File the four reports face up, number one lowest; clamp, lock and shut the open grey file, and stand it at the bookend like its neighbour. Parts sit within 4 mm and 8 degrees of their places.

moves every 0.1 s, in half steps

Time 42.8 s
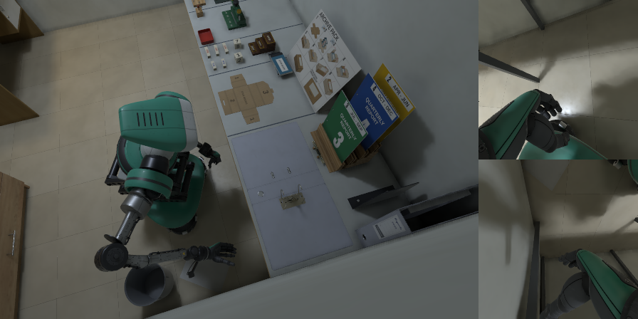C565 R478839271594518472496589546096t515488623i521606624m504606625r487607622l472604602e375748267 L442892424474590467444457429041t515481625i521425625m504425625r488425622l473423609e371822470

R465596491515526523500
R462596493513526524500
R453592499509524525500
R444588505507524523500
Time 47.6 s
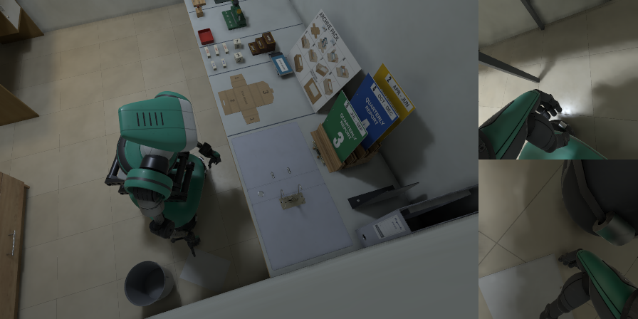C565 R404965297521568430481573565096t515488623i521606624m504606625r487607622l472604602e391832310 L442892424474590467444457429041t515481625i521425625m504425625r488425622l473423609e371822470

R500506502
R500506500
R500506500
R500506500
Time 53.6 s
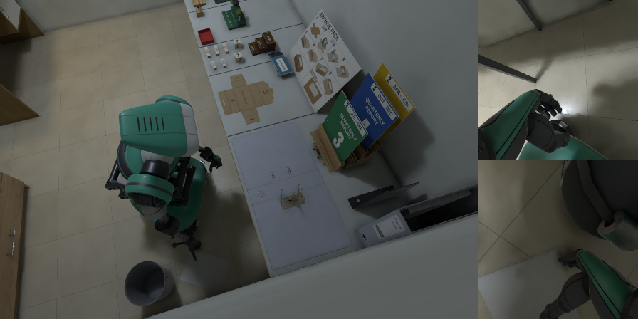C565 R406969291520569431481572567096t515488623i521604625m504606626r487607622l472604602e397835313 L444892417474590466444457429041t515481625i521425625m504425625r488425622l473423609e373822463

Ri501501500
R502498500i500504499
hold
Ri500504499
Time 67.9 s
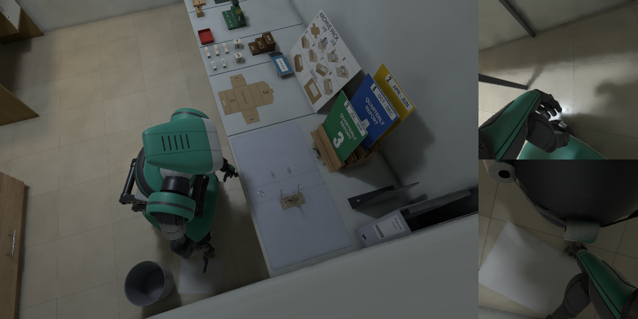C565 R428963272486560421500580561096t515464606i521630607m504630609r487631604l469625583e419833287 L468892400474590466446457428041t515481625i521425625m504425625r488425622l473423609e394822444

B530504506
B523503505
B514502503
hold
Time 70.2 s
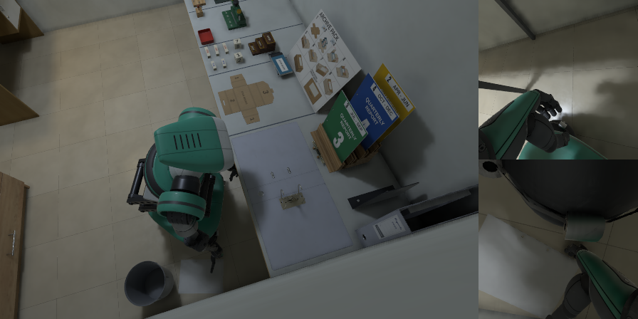C565 R437966272483560422503580560096t515464606i521630607m504630609r487631604l469625583e435835296 L476892401475590466447457427041t515481625i521425625m504425625r488425622l473423609e403822444

R500502500
R500502500
R500502500
R502502502
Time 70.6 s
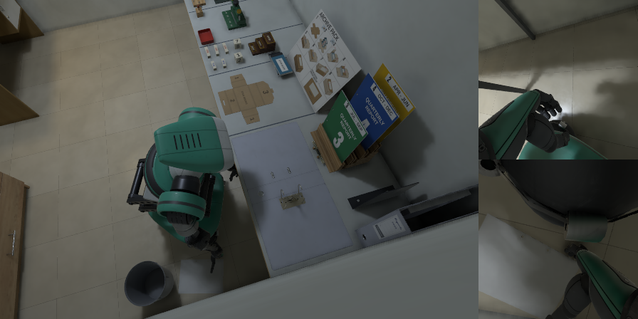C565 R437966272483560422503580560096t515464606i521630607m504630609r487631604l469625583e436835298 L476892401475590466447457427041t515481625i521425625m504425625r488425622l473423609e403822444

R500500500
hold
Rm499502499
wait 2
Rm500502499
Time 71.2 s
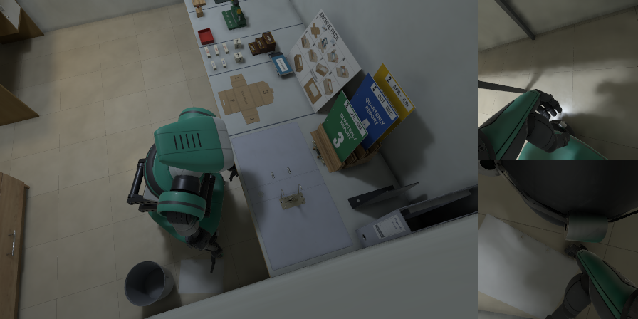C565 R437966272483560422503580561096t515464606i521630607m504630608r487631604l469625583e436835298 L476892401475590466447457427041t515481625i521425625m504425625r488425622l473423609e403822444

hold
R502498500
R502496500
R500496498
R499498496
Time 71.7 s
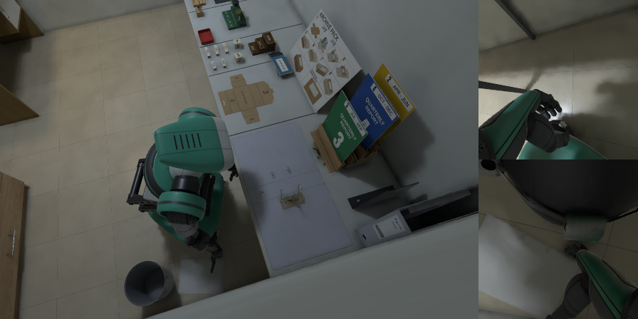C565 R438966272483560422502580560096t515464606i521630607m504631608r487631604l469625583e435835296 L476892401475590466447457427041t515481625i521425625m504425625r488425622l473423609e403822444

R499500496m500499501
R502502498
hold
hold
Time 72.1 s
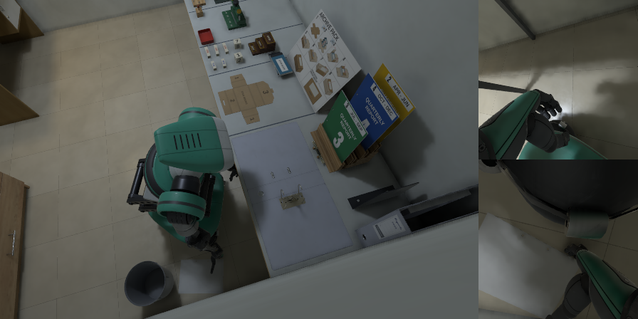C565 R438966271483560422502580560096t515464606i521630607m504630608r487631604l469625583e436835298 L476892401475590466447457427041t515481625i521425625m504425625r488425622l473423609e403822444

hold
Rm499500500
R499500496
R498500492
R500500490
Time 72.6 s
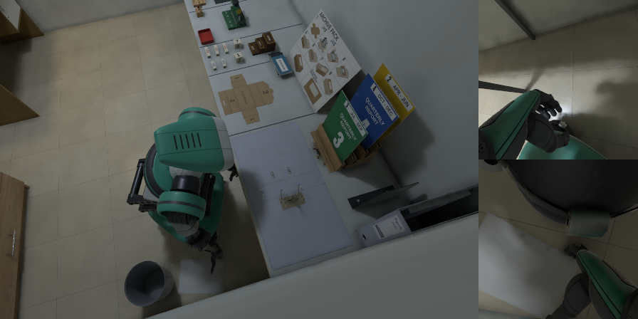C565 R438966270483561422503579561096t515464606i521630607m504631608r487631604l469625583e437835298 L476891401475590465447457427041t515481625i521425625m504425625r488425622l473423609e403822444

R500498490m499500500
R500498490
Rm499499500
R499498496
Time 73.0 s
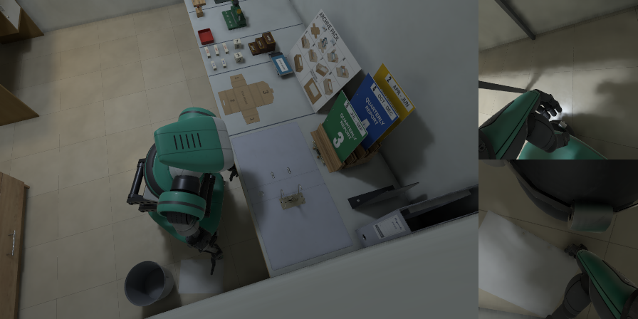C565 R438966269483560422502579561096t515464606i521630607m504631607r487631604l469625583e437835298 L476892401475590466447457427041t515481625i521425625m504425625r488425622l473423609e403822444

R499498494m500499501
R498500492
R500498492
R498496492
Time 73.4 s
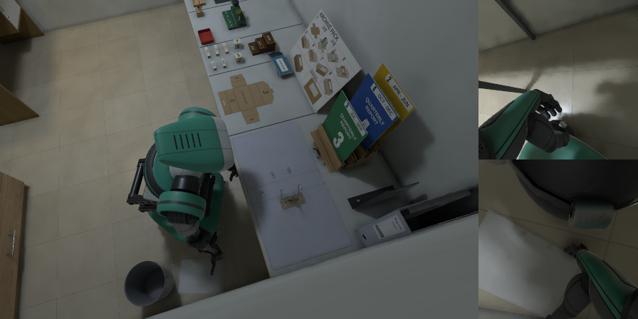C565 R438966269483561423503579561096t515464606i521630607m505632606r488631604l469625583e438835298 L476892401475590465447457427041t515481625i521425625m504425625r488425622l473423609e403822444

R498494492m499497503
R498492492
R498490492
R498488492m499494504
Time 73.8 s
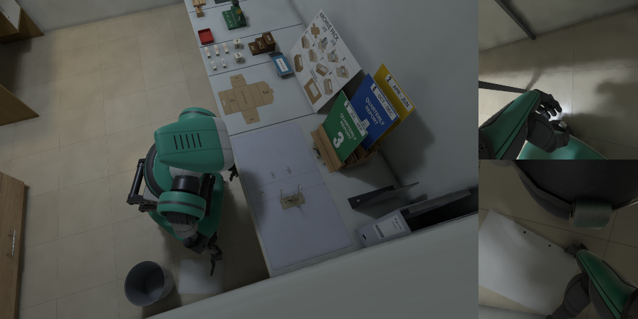C565 R438965268483561422502579561096t515464606i521630607m504634606r487631604l469625583e434834293 L476892401475590466447457427041t515481625i521425625m504425625r488425622l473423609e403822444

R500488492m499492504
R500486490
R500484490m499491505
R500484490m498490505
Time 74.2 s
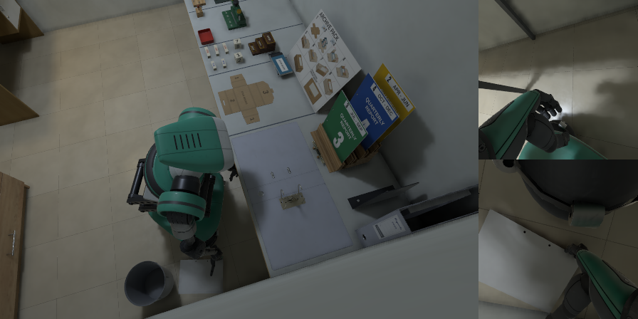C565 R438962268483561423502579562096t515464606i521630607m505635606r487631604l469625583e431832286 L476891401475590466447457427041t515481625i521425625m504425625r488425622l473423609e403822444

R500484488m498489505
R500482488m497488505
R500478488m497487506
R499478486
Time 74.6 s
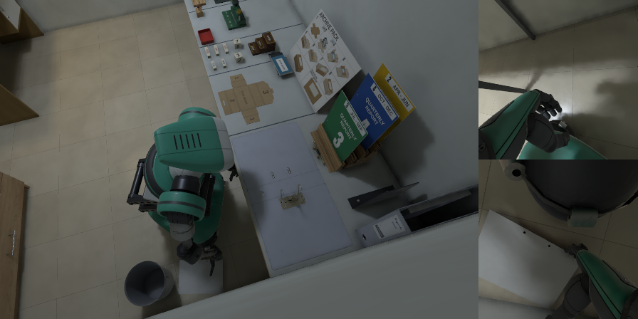C565 R437958268483561423502578562096t515464606i521630607m505633606r487631604l469625583e428830281 L476891401475590466447457427041t515481625i521425625m504425625r488425622l473423609e403822444

R501480485m497487506
R501480485m497486506
R501482485
R501484485m497486506
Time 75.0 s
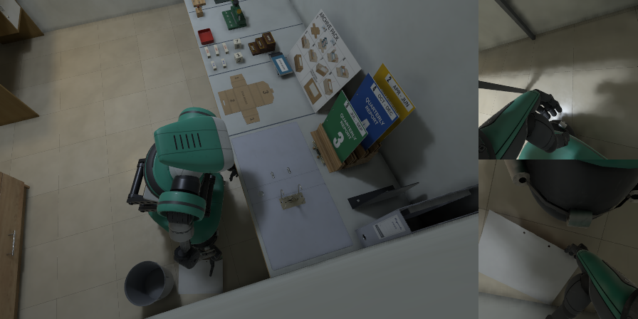C565 R438955267483562423502578562096t515464606i521630607m505632607r487630604l469625583e426827276 L476891401475590466447457427041t515481625i521425625m504425625r488425622l473423609e403822444

R501488485m497486506
hold
hold
Rm496487507
R502494487
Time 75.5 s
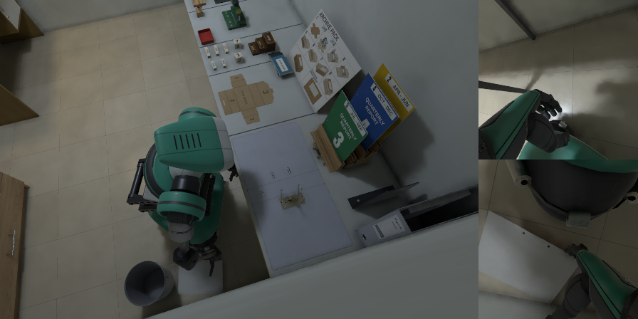C565 R438953267483562423502578563096t515464606i521630607m505631607r487631604l469625583e425826274 L476892401475590466447457427041t515481625i521425625m504425625r488425622l473423609e403822444

R501488485492500500500
R501486484489500498500
R501486484487500498500m496487506
R501484484487500498500
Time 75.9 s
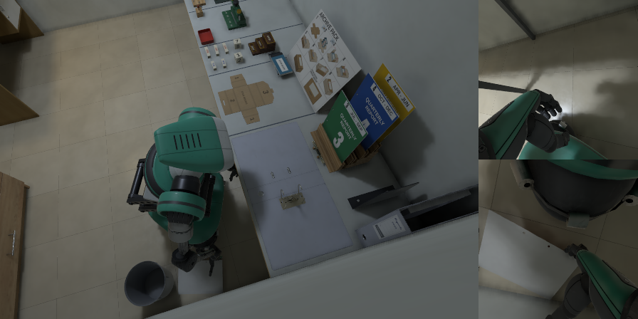C565 R438950267485560421501580560096t515464606i521630607m504631608r487631604l469625583e424825272 L476892401475590466447457427041t515481625i521425625m504425625r488425622l473423609e403822444

R500480482485500499500
R502480479485500497500
R502478479485498497500m497486507
R501478477483498497500
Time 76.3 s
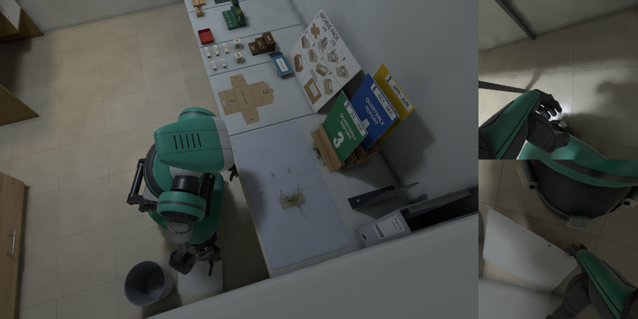C565 R438946266487556418501582557096t515464606i521630607m504631608r487631604l469625583e422823269 L476892401475590465447457427041t515481625i521425625m504425625r488425622l473423609e403822444

R501478477483498497500
R501476477481500498500
R501474477481500498500
R501476477481498498500
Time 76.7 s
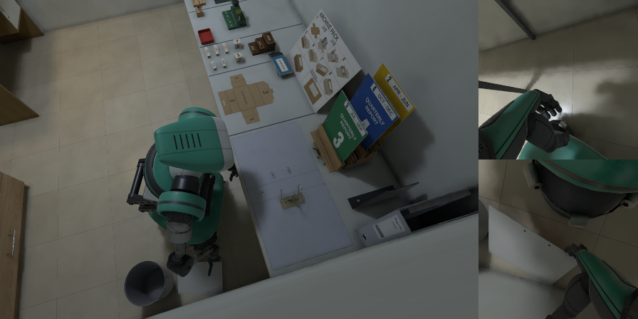C565 R438941265490552415501586552096t515464606i521630607m504630608r487631604l469625583e420820267 L476892401475590465447457427041t515481625i521425625m504425625r488425622l473423609e403822444

R503476475481498498500
R503476477479498498500
R503474477479498498500
R503476475479498498500
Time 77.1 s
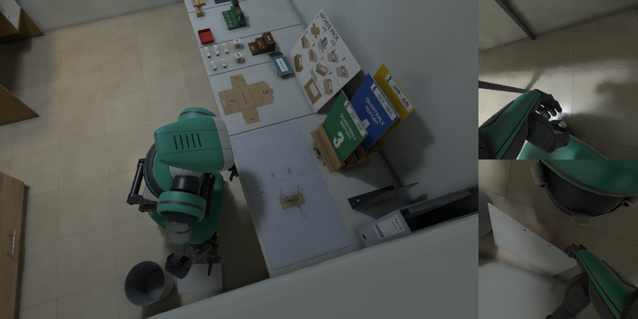C565 R438935264494546411500589546096t515464606i521630607m504626610r487631604l469625583e419818265 L476892401475590465447457427041t515481625i521425625m504425625r488425622l473423609e403822444

R501476475481500498500m497491505
R501478477481500498500m497493504
R502478479479498498500m497497503
R502480481481498498500m497500502
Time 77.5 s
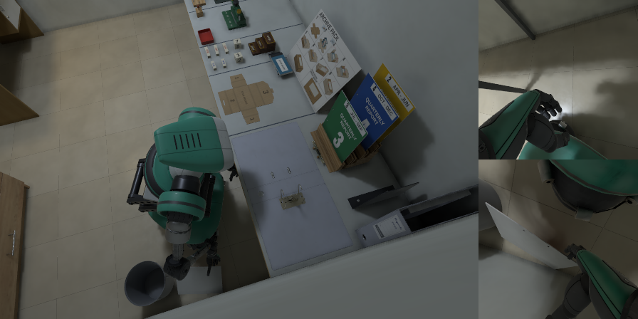C565 R438930262496539408500592539096t515464606i521630607m503621612r487631604l469625583e418817263 L476892401475590465447457427041t515481625i521425625m504425625r488425622l473423609e403822444

R502480481484498499500m497503501
R503482483484498499500m498505500
R501482485485498499500m498506499
R501484485485498499500m499506499
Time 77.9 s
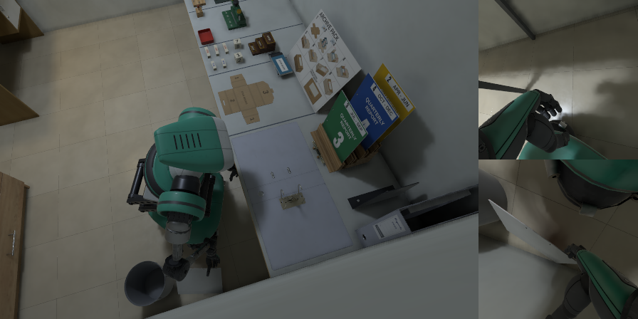C565 R438926260498532405500595532096t515464606i521630607m503626611r487631604l469625583e417816262 L476892401475590465447457427041t515481625i521425625m504425625r488425622l473423609e403822444

R501486485487498498500m499505499
R502486487487498498500m499504499
R502488487487498498500m499503499
R502490487m499502499
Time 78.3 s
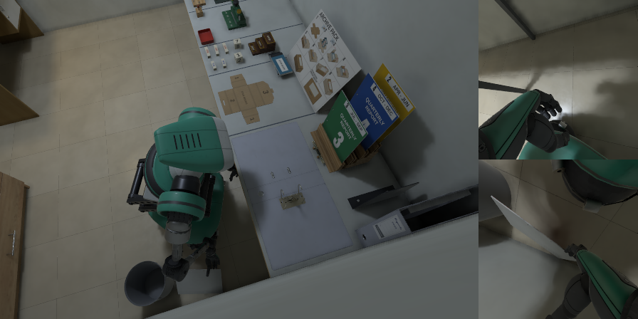C565 R438923258500527404500596527096t515464606i521630607m503631609r487631604l469625583e417815262 L476892401475590465447457427041t515481625i521425625m504425625r488425622l473423609e403822444

R500492490492498500500m499501499
R500494492
Rm500499500
hold
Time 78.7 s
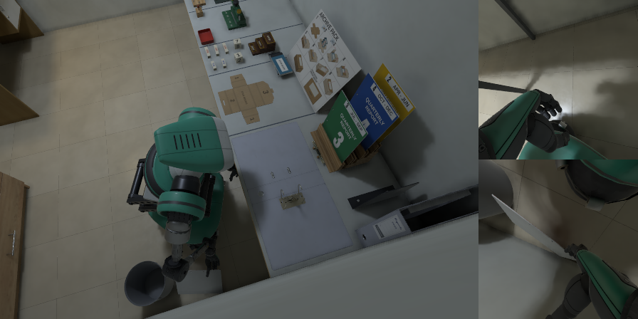C565 R438921257501525403499597525096t515464606i521630607m503631608r487631604l469625583e417815261 L476892401475590466447457427041t515481625i521425625m504425625r488425622l473423609e403822444

hold
hold
R502498498496500499500m500499501
R501498496494500499500
R499496496494500499500
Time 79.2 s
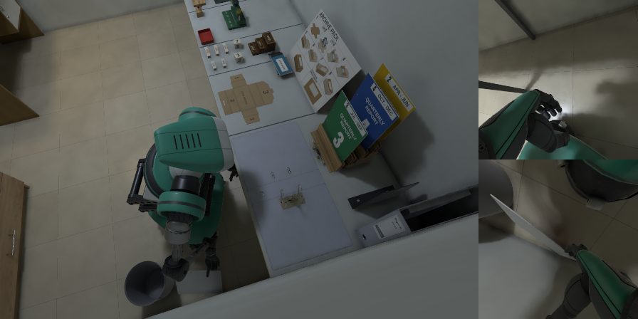C565 R439921257501523403500597523096t515464606i521630607m504630608r487631604l469625583e417815262 L476891401475590466447457427041t515481625i521425625m504425625r488425622l473423609e403822444

R499496494492502500500
R499496494492502500500
R500496492492500500500m500501500
R500496492490500500500
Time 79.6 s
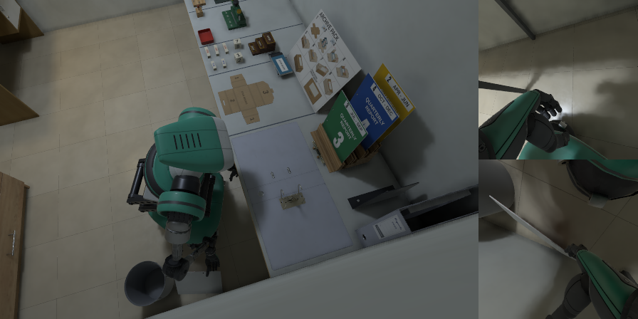C565 R439920257501520402500598520096t515464606i521630607m504629609r487631604l469625583e417816262 L476892401475590465447457427041t515481625i521425625m504425625r488425622l473423609e403822444

R500496492488500500500
R500496492488500500500m500503500
R500494490490500500500m500504499
R500494490490500500500m500506499
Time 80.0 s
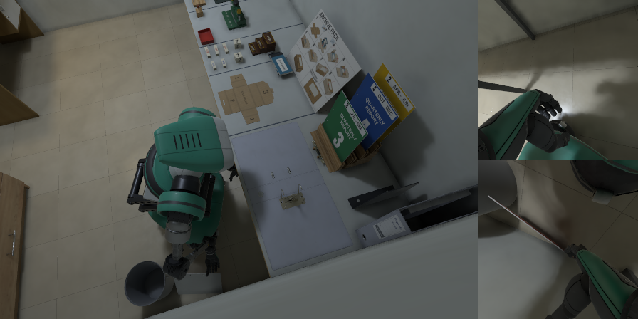C565 R439918256501514401500599514096t515464606i521630607m504627609r487631604l469625583e417817263 L476892401475590465447457427041t515481625i521425625m504425625r488425622l473423609e403822444

R500494490488500500500m500506498
R498496492486500501500m500507498
R498496490486500501500m499508497
R500496490488500500500
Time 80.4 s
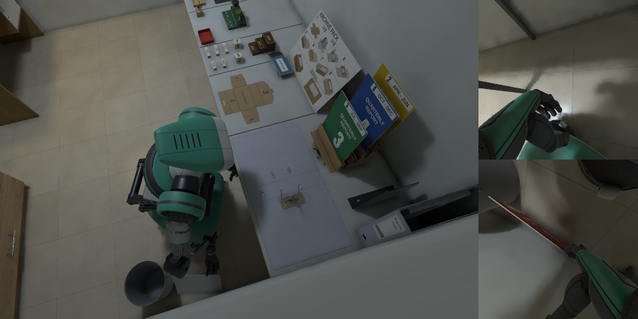C565 R439917255501507400500600507096t515464606i521630607m504627610r487631604l469625583e417818265 L476892401475590465447457427041t515481625i521425625m504425625r488425622l473423609e403822444

R500496490488500500500m500509496
R500496490488500500500m500510496
R500496492488500500500m500511495
R500496492488500500500
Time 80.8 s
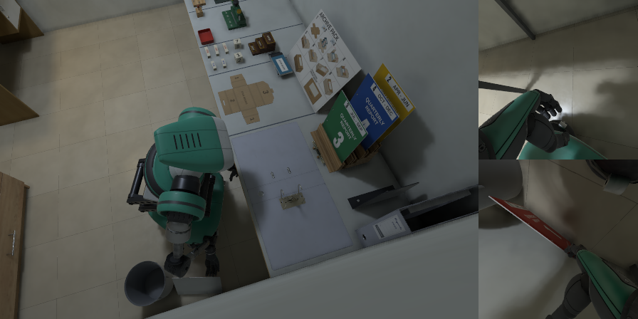C565 R439915253502500400500600500096t515464606i521630607m504627610r487631604l469625583e418819266 L476892401475590465447457427041t515481625i521425625m504425625r488425622l473423609e403822444

R498496492488500500500m500512495
R498498492488502500500m500512494
R498498492490502500500m500512494
R500498492490500500500
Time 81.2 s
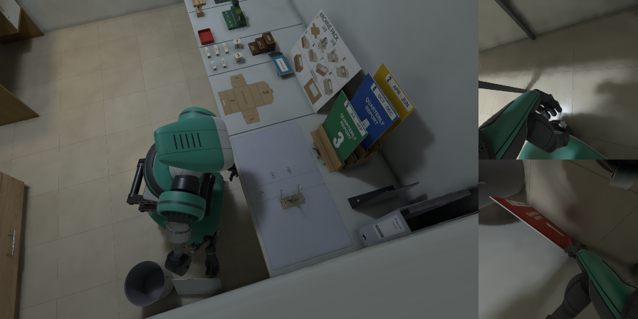C565 R439913252501494400501600494096t515464606i521630607m504629609r487631604l469625583e418820267 L476892401475590465447457427041t515481625i521425625m504425625r488425622l473423609e403822444

R500498492490500500500m500512494
R499498494490500500500
R499498496492500500500m500512493
R499500496492500502500
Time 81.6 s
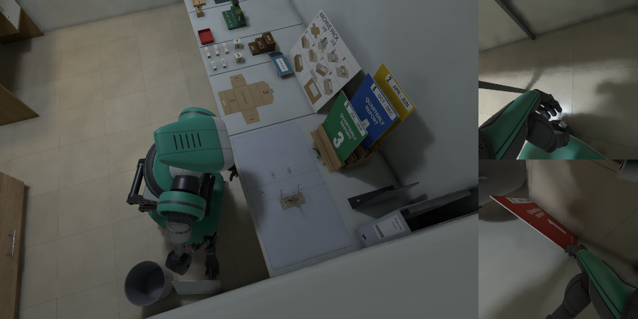C565 R439912251501488401501599488096t515464606i521630607m504631608r487631604l469625583e418821269 L476892401475590465447457427041t515481625i521425625m504425625r488425622l473423609e403822444

R499502496494500501500
R500502498496500501500
Rm499511494
hold
Rm499510494
hold
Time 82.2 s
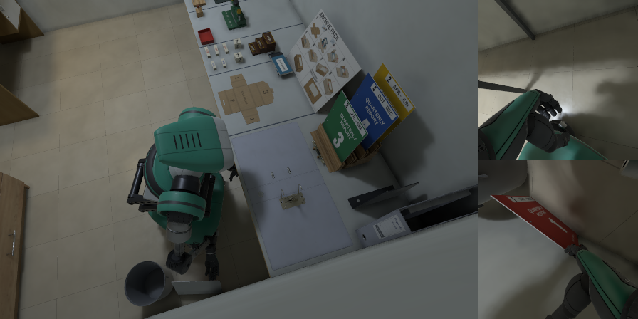C565 R439912251501485401501599485096t515464606i521630607m504631608r487631604l469625583e418822269 L476892401475590465447457427041t515481625i521425625m504425625r488425622l473423609e403822444

R500504498496500501500
hold
R500504498494500501500
R500504498494500501500m499510495
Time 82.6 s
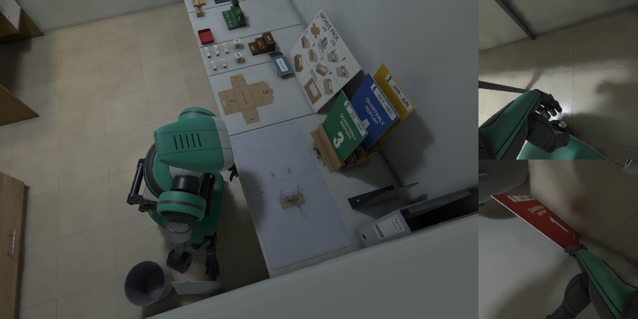C565 R439912251501482402501598482096t515464606i521630607m504631608r487631604l469625583e419823270 L476892401475590465447457427041t515481625i521425625m504425625r488425622l473423609e403822444

R500504498494500499500
R500504498492500500500
R500504498492500502500
R500504500492500502500
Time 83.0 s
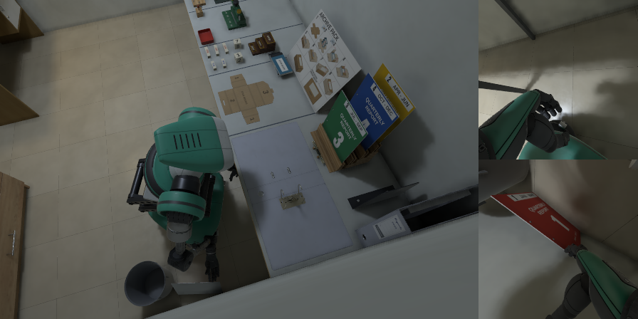C565 R439911251502478403501597478096t515464606i521630607m503630609r487631604l469625583e419824272 L476892401475590465447457427041t515481625i521425625m504425625r488425622l473423609e403822444

R500504500492500500500
R500504500492500500500
R500504498492500502500m500511493
R500504498492500502500
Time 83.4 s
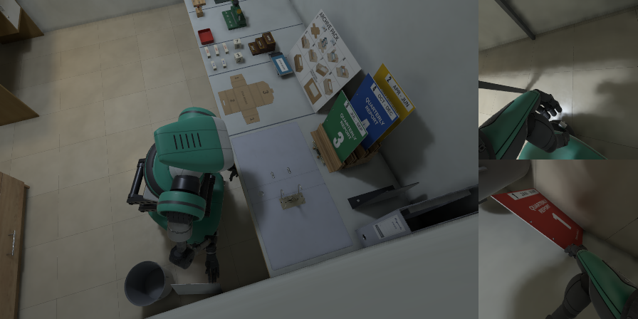C565 R439911250502472404501596472096t515464606i521630607m503634607r487631604l469625583e420826275 L476892401475590465447457427041t515481625i521425625m504425625r488425622l473423609e403822444

R500504498494500501500
R502502500494500501500m501496502
R502500500494500499500m501491505
R500502500496500499500
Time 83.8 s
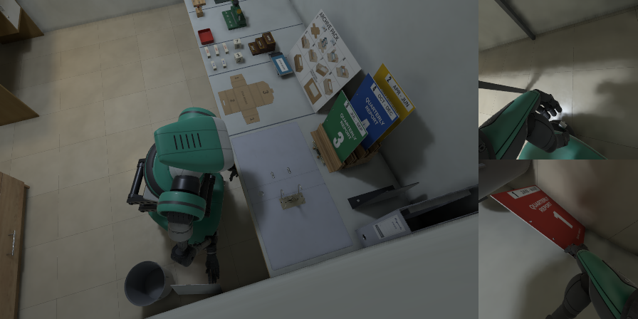C565 R439912250502467405501595467096t515464606i521630607m504634606r487631604l469625583e421828278 L476891401475590466447457427041t515481625i521425625m504425625r488425622l473423609e403822444

R500502500498500500500m500495503
R500500500
hold
hold
R500504498
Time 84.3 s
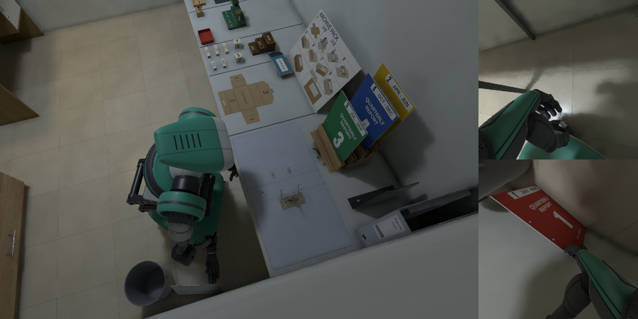C565 R439912250502467406500594467096t515464606i521630607m504631608r487631604l469625583e422828278 L476891401475590466447457427041t515481625i521425625m504425625r488425622l473423609e403822444

R500506498502500500500
R499506496504500499500
R499506494506500501500
R500506492508500500500
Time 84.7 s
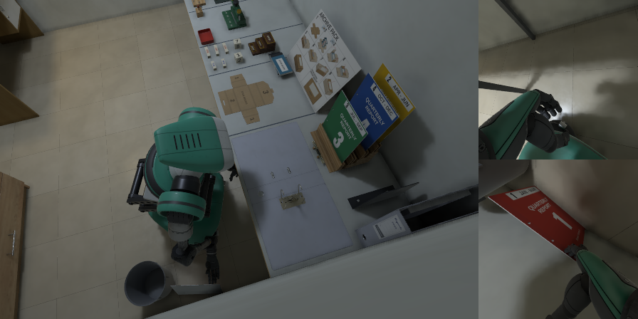C565 R439913249502470405500595470096t515464606i521630607m504630608r487631604l469625583e422828278 L476891401475590466447457427041t515481625i521425625m504425625r488425622l473423609e403822444

R500508492510500500500
R500508492510500500500
R500508490513500502500
R502508487516500501500
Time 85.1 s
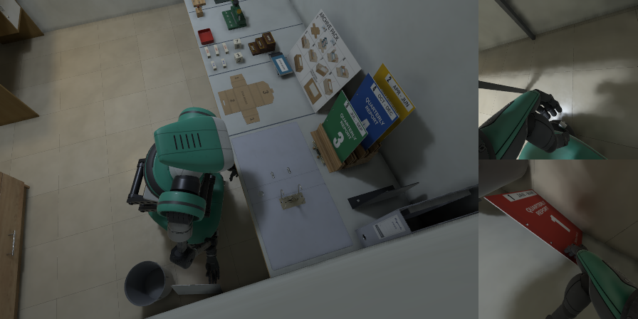C565 R439915247502477403500597477096t515464606i521630607m504630608r487631604l469625583e421826275 L476891401475590466447457427041t515481625i521425625m504425625r488425622l473423609e403822444

R502510487520500500500
R500510488520500500500
R500508488520500500500t500501500i500499500r500499501l500499501
R500508492520500500500t500503502i500498501m500499500
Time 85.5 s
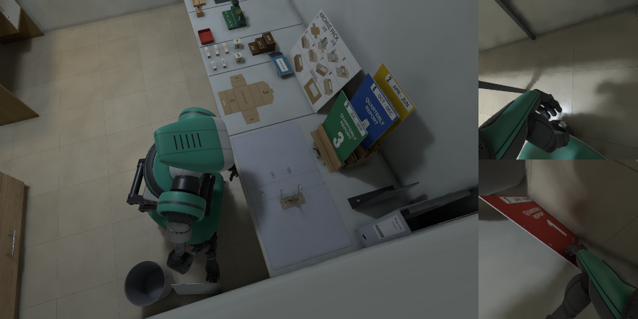C565 R439918245502492400500600492096t515464606i521629607m504630608r487630605l469625584e419822269 L476891401475590466447457427041t515481625i521425625m504425625r488425622l473423609e403822444

R501510494523500501500t500508505i500495503m500497501r500496504l501497504
R500514498523500501500t500518511i500490506m500494503
R500516500522500500500t501522512i500488506m500493503r500495504l501498502
R499518504524500499500t502532514i499483508m500490504l501498502
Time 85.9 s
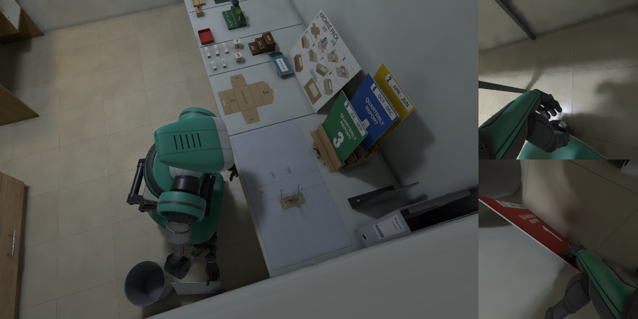C565 R439922244502509400500600509096t515479616i521620612m504625610r487626608l470621588e418817264 L476892401475590466447457427041t515481625i521425625m504425625r488425622l473423609e403822444

R499518506525500501500t502532510i499484507m500491504r500496503l501497503
R501516506525500501500t502527507i500487506m500492504
R501516506525500501500t501521503i500490504m500494504r500496503l501497503
R499516504522500500500t500508500i500495502m500496503r500495504l501496504
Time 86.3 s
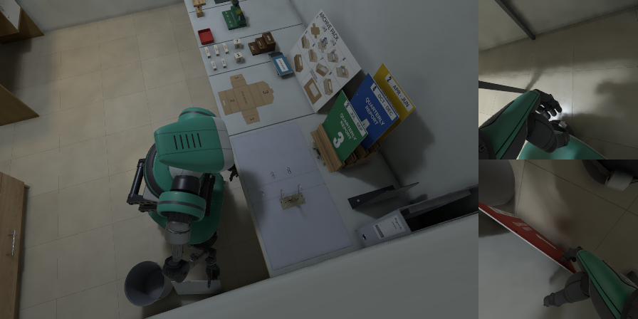C565 R439926246501527404499596527081t517513627i520604620m504615615r488622612l471618591e418814260 L476891401475590466447457427041t515481625i521425625m504425625r488425622l473423609e403822444

R499516504522500500500t499498498i500498501m500497503r500494505l500494505
R499516506525500501500t498459490i501510500m500498506r500491506l500492507
R501516506525500501500t498467495i501506503m500506501r500498501l500498501
R501516506525500501500t499478497i501509500m500501503r500495503l500496503
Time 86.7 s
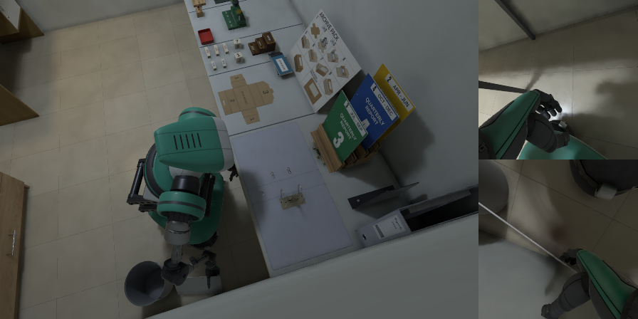C565 R439931247501544410499590544096t515489622i521610621m504614620r488614617l472612597e418811258 L476891401475590466447457427041t515481625i521425625m504425625r488425622l473423609e403822444

R501516506524500499500t500498500i500509494m500495503r500495503l500493505
R499516504522500500500t500505502m500488506r500491505l500493505
R499516504522500500500t500509502i500489504m500500499l500497502
R501516504520498500500t500508502m500503498
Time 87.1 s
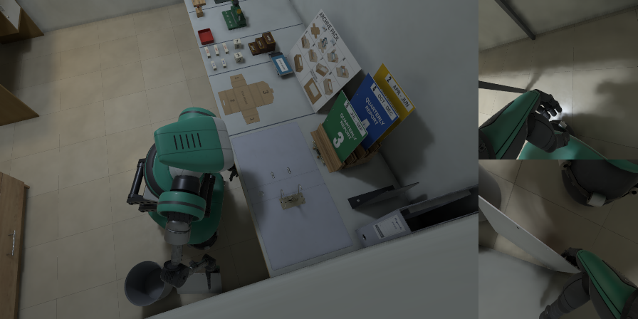C565 R439935249501558419499581558096t515489623i521616618m504608624r488607621l472604602e418809256 L476892401475590466447457427041t515481625i521425625m504425625r488425622l473423609e403822444

R499514504518498500500t500507502i500486508r500498500
R499514504519500502500t500502501
R500514502519500502500t500503501i500496501m500499500r500499500
R499514504516500501500t500507501i500494501m500496502r500498500
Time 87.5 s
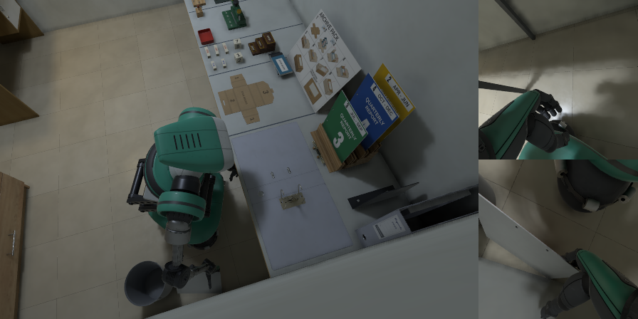C565 R439939250501569428498572569096t515495625i521602625m504613621r488605621l472604602e420808255 L476891401475590466447457427041t515481625i521425625m504425625r488425622l473423609e403822444

R499512504514500499500t500508502i500494502m500495503r500496500
Rt500507501i500495501m500495502r500496500
R502502500t500506501i500495501m500496502r500497500
Rt499500500i500498500m500498501r500498500
